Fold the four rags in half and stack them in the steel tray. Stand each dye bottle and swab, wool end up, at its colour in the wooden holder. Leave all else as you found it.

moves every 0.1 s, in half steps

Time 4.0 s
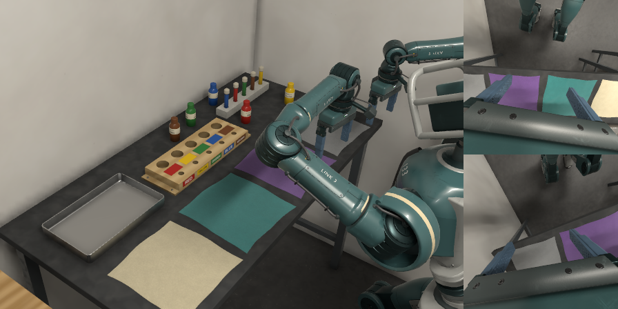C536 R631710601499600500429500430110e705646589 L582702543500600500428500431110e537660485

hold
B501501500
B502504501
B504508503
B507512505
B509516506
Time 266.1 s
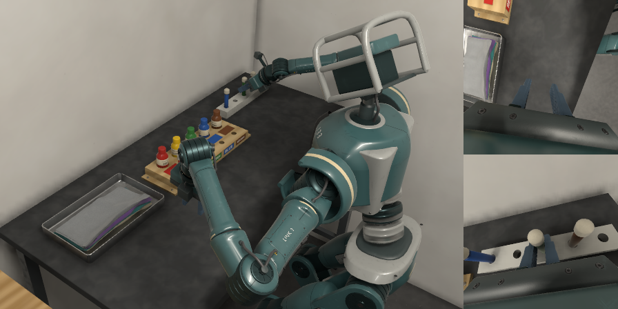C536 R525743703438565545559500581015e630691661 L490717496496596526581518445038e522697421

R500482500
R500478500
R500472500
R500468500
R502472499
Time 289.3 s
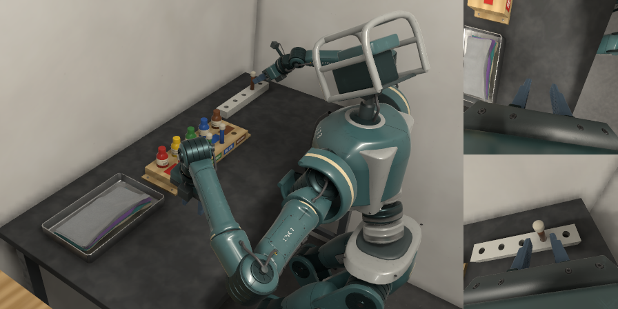C536 R541737710438565544558500581036e644690659 L490717496496596526581518445038e522697421

hold
hold
hold
hold
R495504504
R491508508
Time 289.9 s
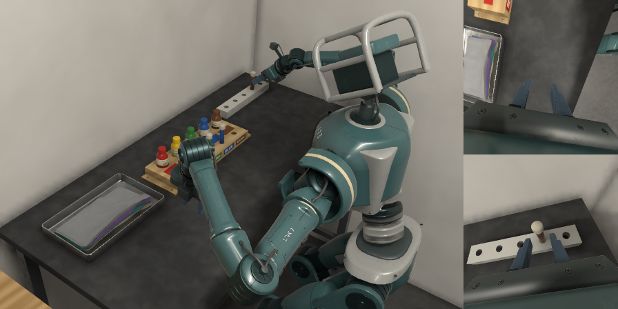C536 R540738711438565544558500581036e643690659 L490717496496596526581518445038e522697421

R485514510
R483518511
R482520513
R485518513
R486514512
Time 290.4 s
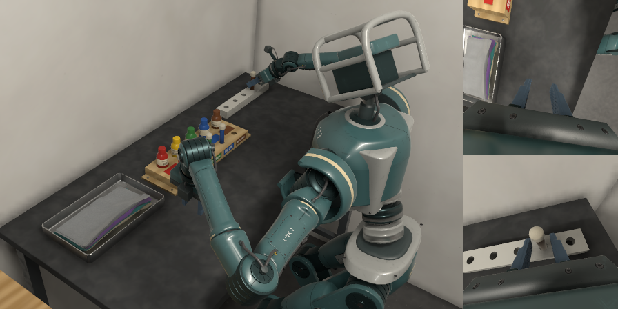C536 R535742715438565544558500581036e637691660 L490717496496596526581518445038e522697421

R489510509501500502500
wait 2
R500500500
hold
R500500500500500500497
hold
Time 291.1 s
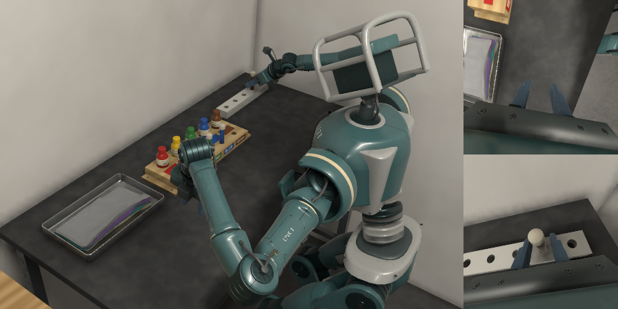C536 R534744715438564545558500581035e635691661 L490717496496596526581518445038e522697421

R500500500500500500497
R500500500500500500497
R500500500500500500497
R500500500500500500497
R500500500500500500497
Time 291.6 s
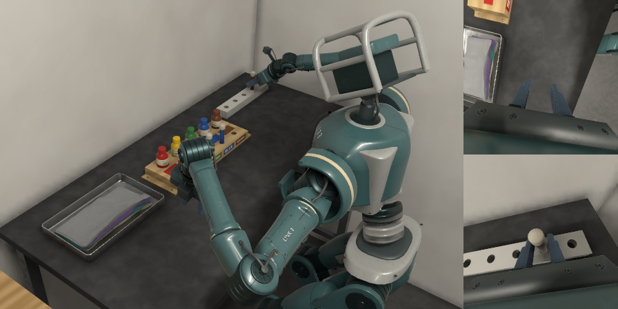C536 R534744715438564545558500581027e635691661 L490717496496596526581518445038e522697421

R500500500500500500497
R500500500500500500497
R500500500500500500497
R500500500500500500497
R500500500500500500497
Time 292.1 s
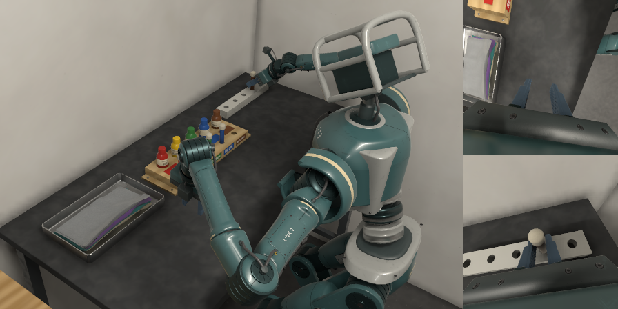C536 R534744715438564545558500581020e635691661 L490717496496596526581518445038e522697421

R500500500500500500497
R500500500500500500497
R500500500500500500497
R500500500500500500497
hold
R500500500500500500497
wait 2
R500496500
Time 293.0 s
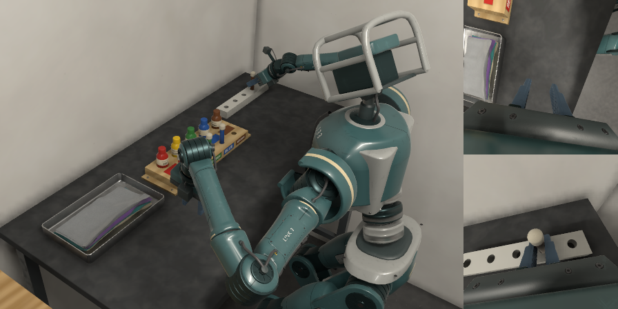C536 R534743715438564545558500581015e635691661 L490717496496596526581518445038e522697421

R500490500
R500482500
R500476500
R500472500e502486499
R500470500
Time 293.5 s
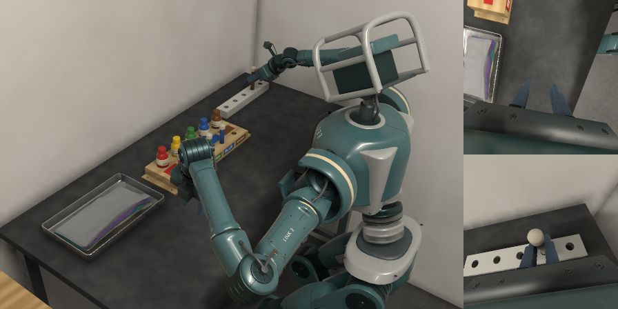C536 R534737715437564545558500581015e636689660 L490717496496596526581518445038e522697421

R500470497
R505476493
R503480485
R498486473
R490490454
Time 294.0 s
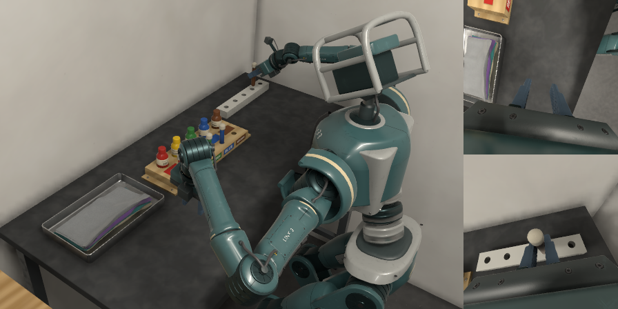C536 R535732710438564545558500581015e638688660 L490717496496596526581518445038e522697422

R484492440
R483494433
R485498429
R487500425
R486500423500500500500e493494501
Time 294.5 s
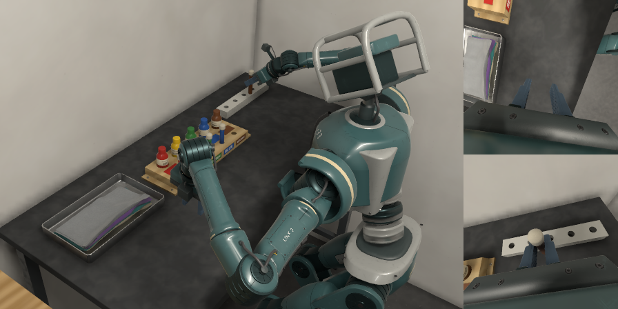C536 R531731691438564545558500581015e639688660 L490717496496596526581518445038e522697422

R486500423e486490502
R486500421e486490502
R486502421500500500500
R486500423
R483500423
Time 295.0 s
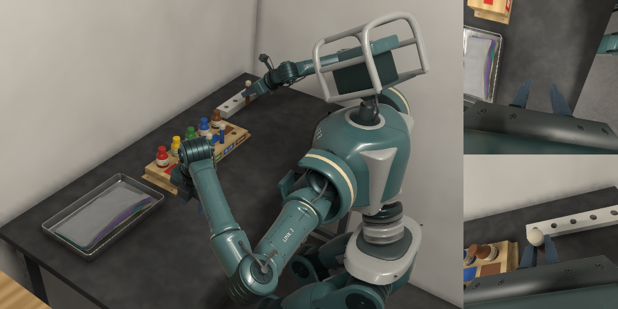C536 R527731669438564545558500581015e634686660 L490717496496596526581518445038e521697422

R483500423
R480500423
R480502423e446486501
R480502426e445484499
R481504430e442490496
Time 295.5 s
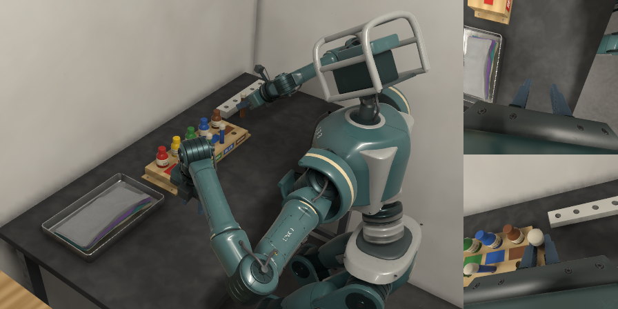C536 R522731648438564545558500581015e621683660 L490717496496596526581518445038e522697421

R479508437e440492493
R478508445
R480510454
R481512464
R480512473
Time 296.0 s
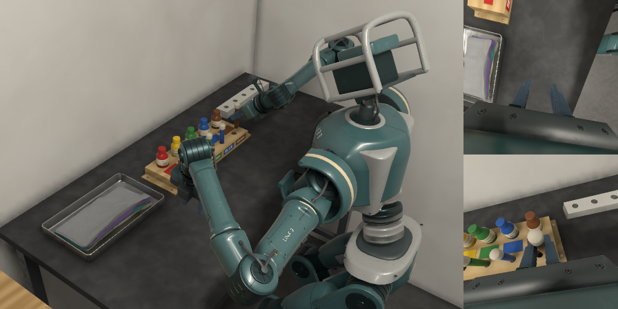C536 R516734634438564545558500581015e606682658 L490717496496596526581518445038e522697422

R485510479
R493506488
R497502497
hold
hold
R500502500
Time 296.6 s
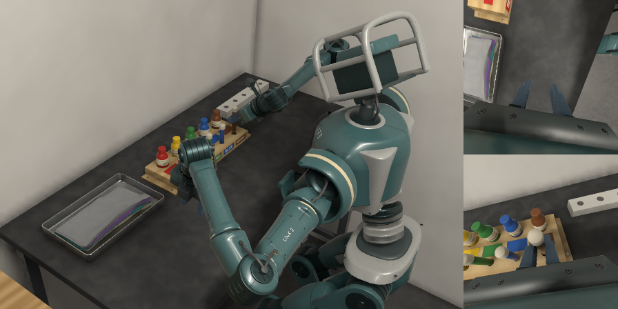C536 R515735632438564545558500581015e602683657 L490717496496596526581518445038e522697421

R500504500501500502500
R499506498
R499506498
R500506500
R500506500498500501500
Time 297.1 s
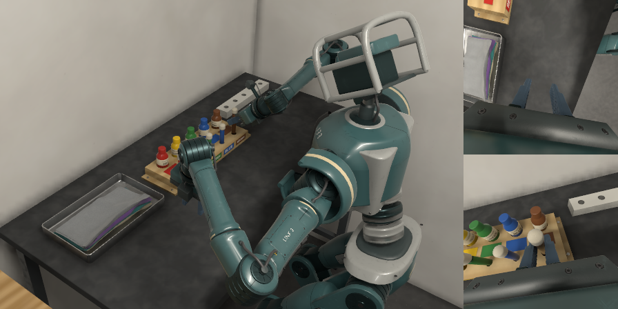C536 R514737632437564545558500581015e602684657 L490717496496596526581518445038e522697421

R500506500
R500506500
R500508500
R500508500
hold
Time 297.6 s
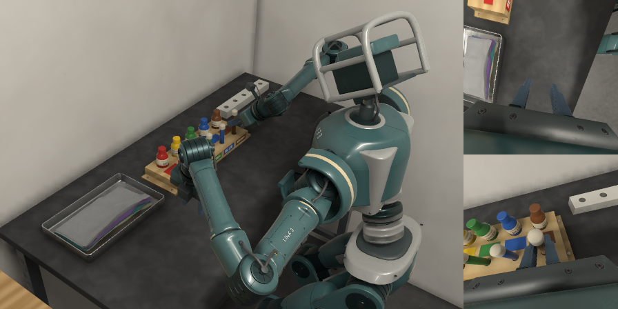C536 R514739632437564545558500581015e602685657 L490717496496596526581518445038e522697421

hold
hold
R500506500
R500512500
R500518500e493502498
R502520499
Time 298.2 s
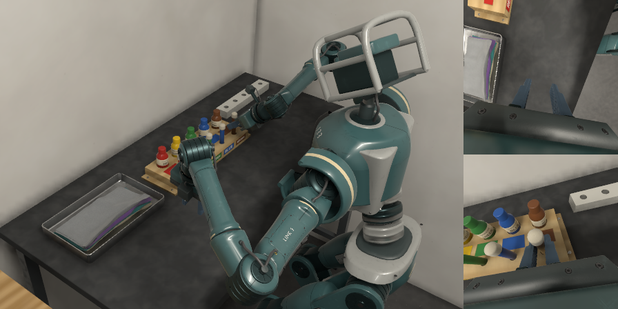C536 R514742632437564545558500581015e601686657 L490717497496596526581518445038e522697421

R502516499
R500514500
R500508500
hold
hold
R500500500500500500521
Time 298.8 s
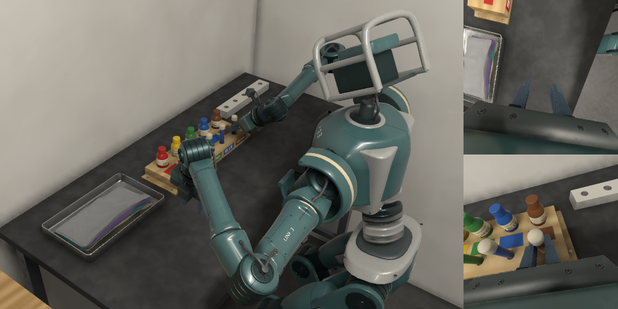C536 R515744632437563545558500581015e600688657 L490717496496596526581518445038e522697421

hold
hold
hold
hold
hold
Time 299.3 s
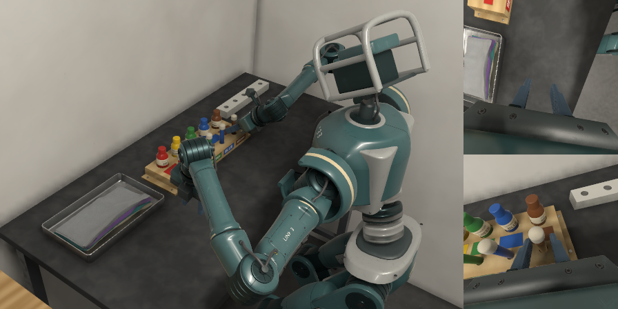C536 R515744632437564545558500581036e600688657 L490717496496596526581518445038e522697421

hold
hold
R508494494
R515486487
R523480484
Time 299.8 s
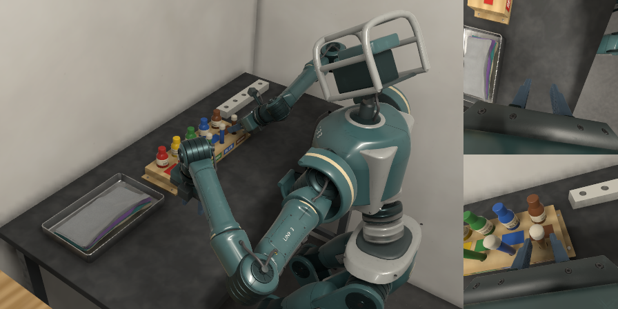C536 R516743631437563545558500581036e601687657 L490717496496596526581518445038e522697421

R527474480
R529466478
R530460480499500498513
R530460486496500493500e517468499
R528458490493500488521e523462499
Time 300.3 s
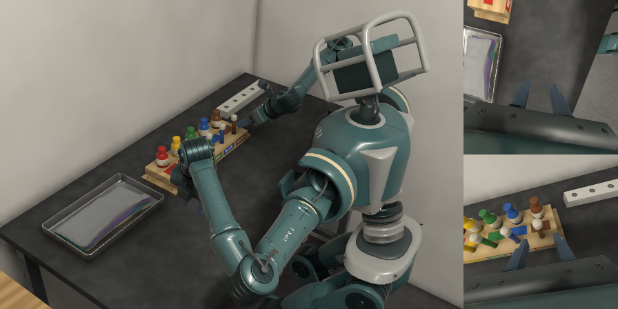C536 R525732625439566544558500581053e605682658 L490717496496596526581518445038e522697421

R528454493491500486500
R527452495490500488516
R528450500490500488500
R528448503493500488513
R522450505494500490500
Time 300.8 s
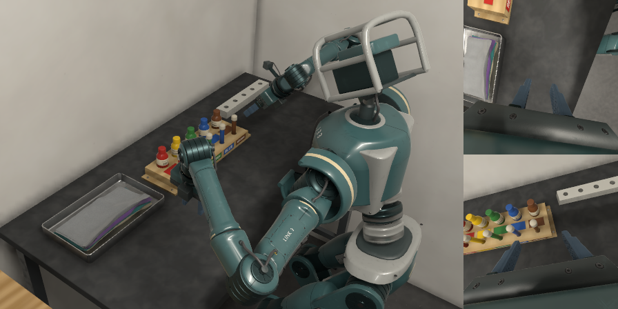C536 R533718625447576537558500582083e614674658 L490717496496596526581518445038e522697421

R518456506492500491505
R515466508494500492500
R509476508496500495500
R504486505497500497500
Re502492496
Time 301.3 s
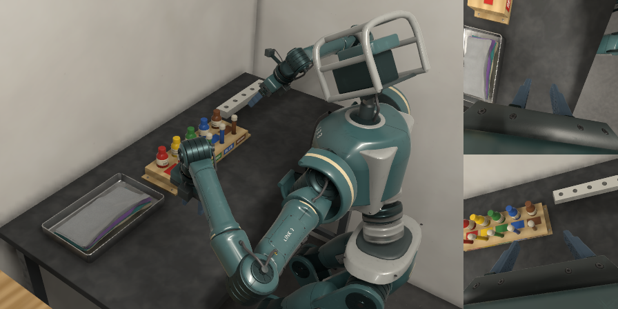C536 R536711626452581534558501582087e618671658 L490717496496596526581518445038e522697421

hold
hold
hold
hold
hold
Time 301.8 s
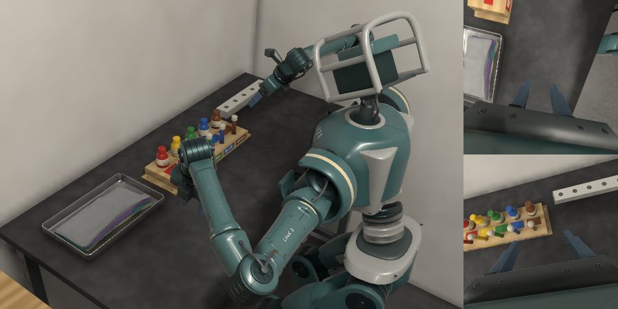C536 R536711626452581534558500582087e619671657 L490717496496596526581518445038e522697421

hold
hold
hold
hold
hold
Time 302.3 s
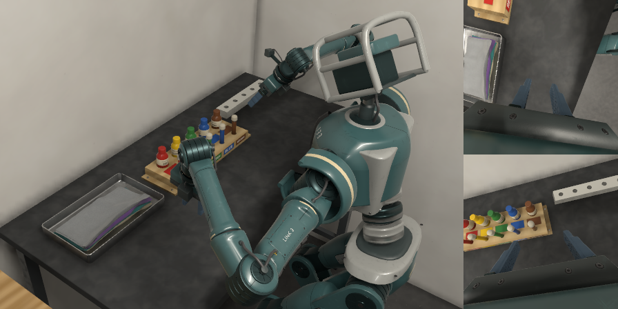C536 R536711626452581534558500582087e619671657 L490717496496596526581518445038e522697421

hold
hold
hold
hold
hold
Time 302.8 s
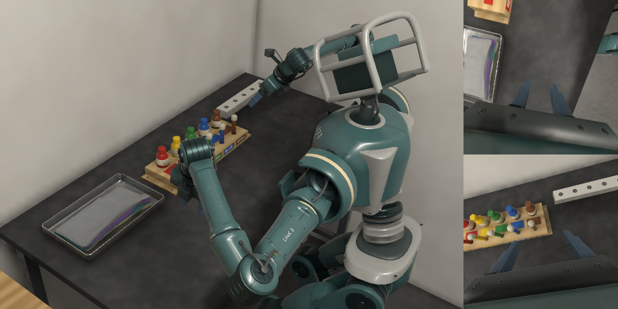C536 R536711626452581534558500582087e619671657 L490717496496596526581518445038e522697421

hold
hold
hold
hold
hold
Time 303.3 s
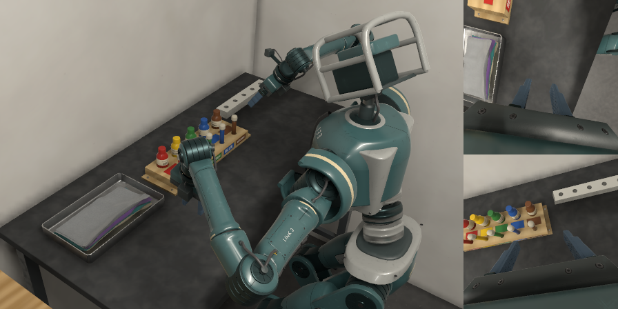C536 R536711626452581534558500582087e619671657 L490717496496596526581518445038e522697421

hold
hold
hold
hold
hold
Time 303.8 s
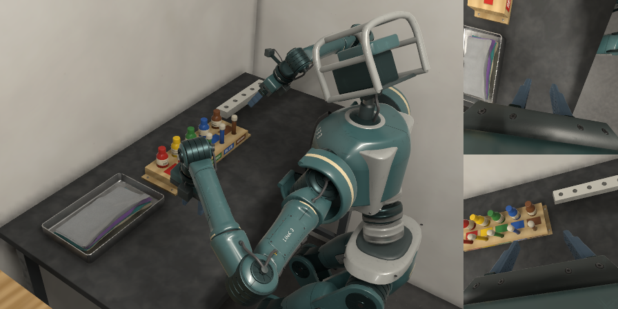C536 R536711626452581534558500582087e619671657 L490717496496596526581518445038e522697421

done
